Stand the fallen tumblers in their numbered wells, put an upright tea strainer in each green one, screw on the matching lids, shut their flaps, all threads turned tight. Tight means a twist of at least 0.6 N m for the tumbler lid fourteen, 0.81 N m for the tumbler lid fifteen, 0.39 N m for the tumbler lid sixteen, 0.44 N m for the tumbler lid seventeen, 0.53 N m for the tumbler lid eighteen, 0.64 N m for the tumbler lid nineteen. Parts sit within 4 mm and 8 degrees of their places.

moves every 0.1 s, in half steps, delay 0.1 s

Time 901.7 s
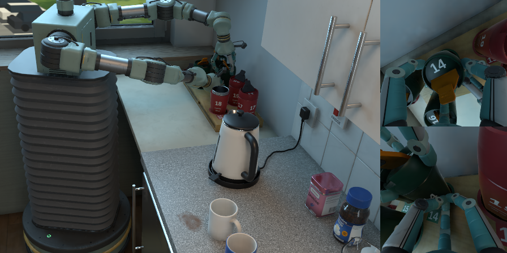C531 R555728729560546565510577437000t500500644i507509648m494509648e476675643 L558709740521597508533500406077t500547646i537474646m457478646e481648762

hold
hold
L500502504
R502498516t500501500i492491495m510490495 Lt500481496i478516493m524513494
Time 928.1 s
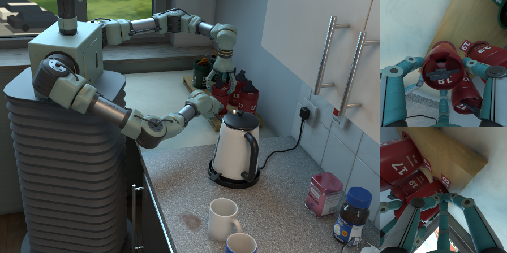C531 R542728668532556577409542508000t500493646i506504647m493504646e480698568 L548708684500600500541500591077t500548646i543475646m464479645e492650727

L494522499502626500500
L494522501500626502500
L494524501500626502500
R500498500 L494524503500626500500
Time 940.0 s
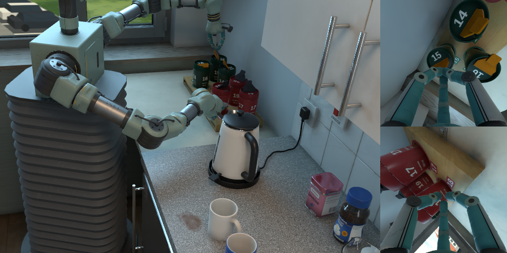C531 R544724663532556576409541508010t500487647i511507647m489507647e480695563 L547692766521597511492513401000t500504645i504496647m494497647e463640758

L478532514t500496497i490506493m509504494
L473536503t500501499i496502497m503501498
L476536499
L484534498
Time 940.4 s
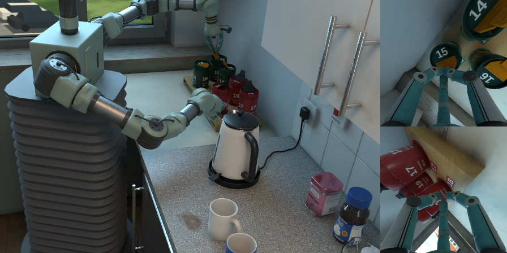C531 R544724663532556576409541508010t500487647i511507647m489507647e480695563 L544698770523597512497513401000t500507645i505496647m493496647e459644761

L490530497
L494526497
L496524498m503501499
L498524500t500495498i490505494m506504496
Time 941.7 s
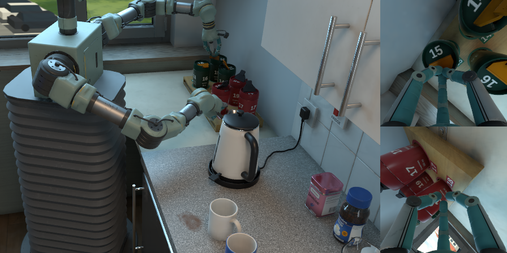C531 R544724663532556577409541508010t500487647i511507647m489507647e480695563 L543703769524596512497513401001t500506644i510494647m494494645e458646762

L503460490500502502500t500500503i495503500m500502502
L514440465500508500500m501502501
L532436429500520500500t500497498i494503496m504504497
L548448399502532500500t500485491i480511486m518512487
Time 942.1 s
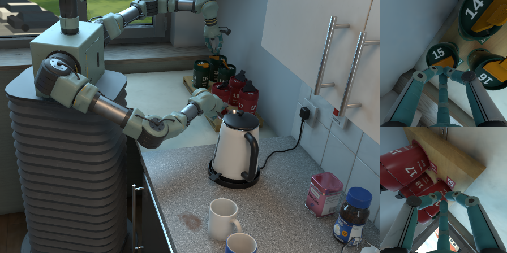C531 R544724663532556576409541508010t500487647i511507647m489507647e480695563 L546696765524597510492512401000t500507647i507496648m493495647e461642760

L558466384502542500500t500476484i470518474m529518475
L553482391500542500500t500472480i466520468m533520469
L537496408500536500500t500473481m532519470e545486459
L516510431500524498500i467519469
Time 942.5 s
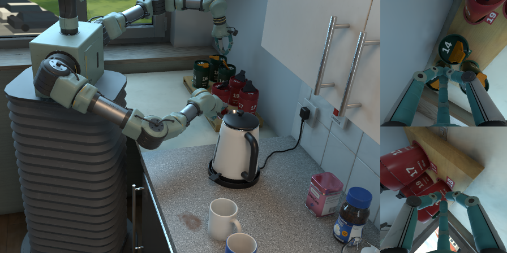C531 R544724663532556577409541508010t500487647i511507647m489507647e480695563 L556692745525597505468513406000t500505646i506497646m495496646e470639752

L491522455500512498500t500479485i472516476m526516477
L479532471t500485490i479512484m519512485
L474536483t500491495i487507491m512507492
L479538490t500498498i495502497m504502498
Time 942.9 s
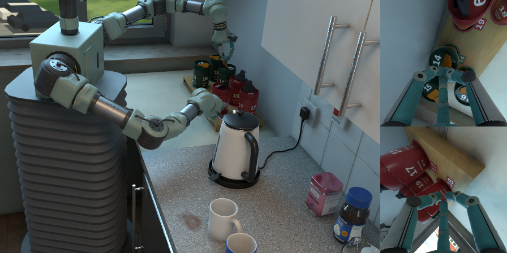C531 R544724663532556576409541508010t500487647i511507647m489507647e480695563 L554697739526597504463513408000t500506646i506497647m495496646e469640753

L485536494t500499499i497501498m502501499
L491532495
L494526495
L494524497t500495498i491505495m507505496
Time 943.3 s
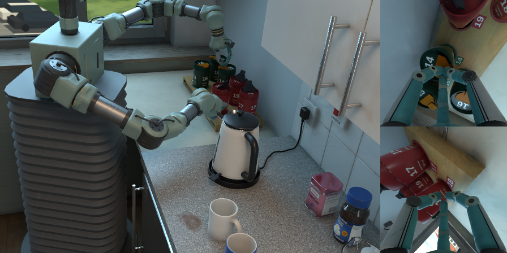C531 R544724663532556576409542508010t500487647i511507647m489507647e480695563 L552702738527596503463513408000t500506645i507495647m495494646e468643755

L496524500500500502500t500485491i478512484m519513485
L498526502t500477484i468519471m529519473
Lt500476483i467520469m530520471
hold
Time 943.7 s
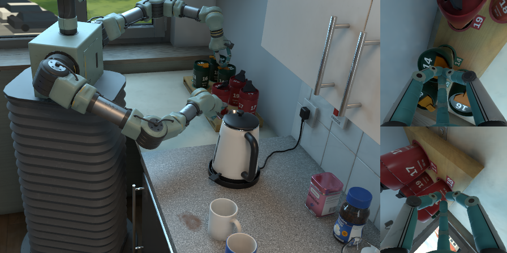C531 R544724663532556577409542508010t500487647i511507647m489507647e480695563 L552703737527596503463513408000t500503643i506496646m497494644e468644755

hold
L499506506t500479486i469518472m527519475
L500492504t500502503i494504498m503506500
L504466496t500501503i497502500m499504502
L510444479t500502502i498501500m499503501
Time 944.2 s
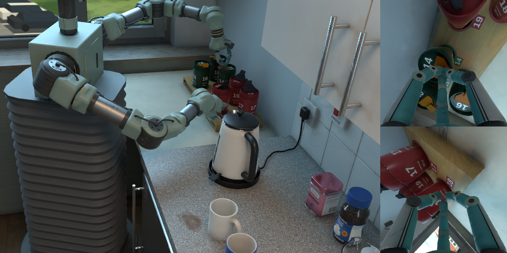C531 R544724663532556576409541508010t500487647i511507647m489507647e480695563 L553702738526597503463513408000t500506647i508496648m495494647e469643754

L527436441t500490494i484509490m513510491
L543444404t500479486i471516477m526517478
L560460380t500472480i464521466m533521468
L566474379i465520467
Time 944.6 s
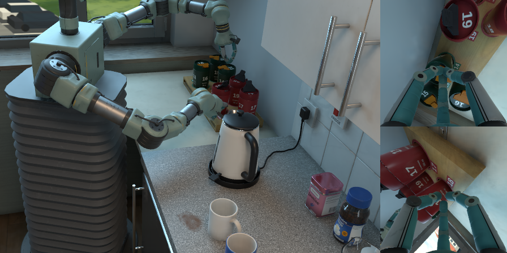C531 R544724663532556576409542508010t500487647i511507647m489507647e480695563 L560692724526597503463513408000t500505646i506497647m496495646e477637745

L562490398
L553504428t500474481
L540518464t500479486i471516475m526517477
L529530491t500485490i478512483m519513484
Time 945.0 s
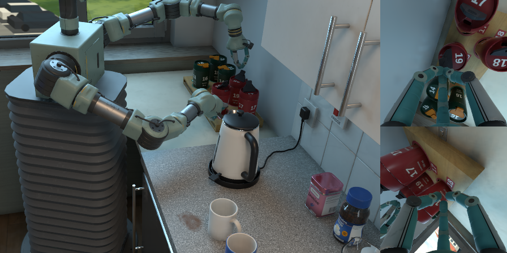C531 R544724663532556577409541508010t500487647i511507647m489507647e480695563 L571693710525597503463513408000t500505646i506497647m496495646e488637731

L521536506t500492495i486507491m511508492
L515538510t500499499i494502497m503503498
L509536507t500499499i495501497m502502498
L502534504
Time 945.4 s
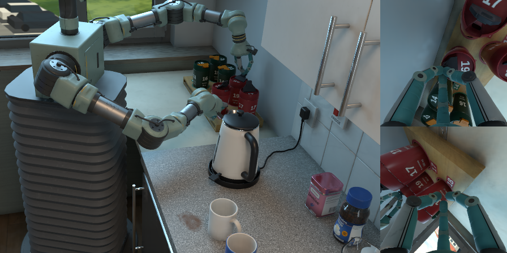C531 R544724663532556576409541508010t500487647i511507647m489507647e480695563 L575700711525597503463513408000t500507646i507496648m494495647e491641728

L496530500t500498498
L494524497
L494524497t500489493i482509488m515510490
L496526498t500479486i470516475m525517478
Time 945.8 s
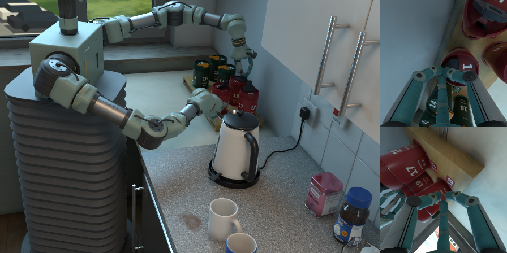C531 R543724663532556576409542508010t500487647i511507647m489507647e480695563 L574703711527596503464513408000t500505644i507496647m496494645e491643729

Lt500475482i465519467m530520471
Lt500476483i465519468
Lt500476484m529521473
L494518501t500504503i497501500m497503503
Lt500502503m498504503
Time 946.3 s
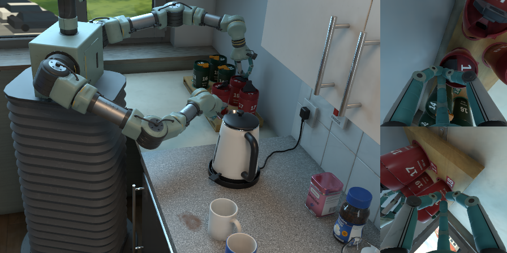C531 R544724663532556576409542508010t500487647i511507647m489507647e480695563 L575703711527596503464513408000t500505645i508496648m498493645e491644729

L494516501t500500502i496502500m499503502
L494508499t500500501i497500499m497502502
L494494497t500497499i494501498m498504501
L497470490t500489494i482508489m509510493
L499446476t500479486i470515477m521517481
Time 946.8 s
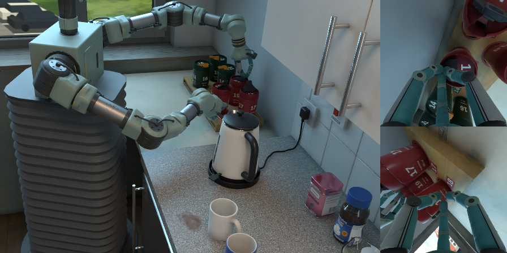C531 R544724663532556576409541508010t500487647i511507647m489507647e480695563 L575702711526597503463513408000t500506647i509497648m497494646e491642728

L503434438t500472479i463519465m531521469
L505442400i464519466m530521470
L508460374t500474481i464518467
L510476374
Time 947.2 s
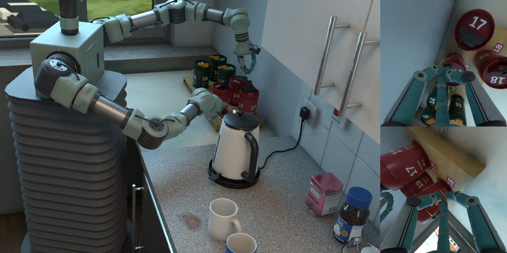C531 R544724663532556576409542508010t500487647i511507647m489507647e480695563 L576692697526597503463513408000t500504646i508499647m500494645e494637719

L508492398
L504504430
L497520471t500477483i466516470m524520474
L494530499t500482488i473512479m518517482
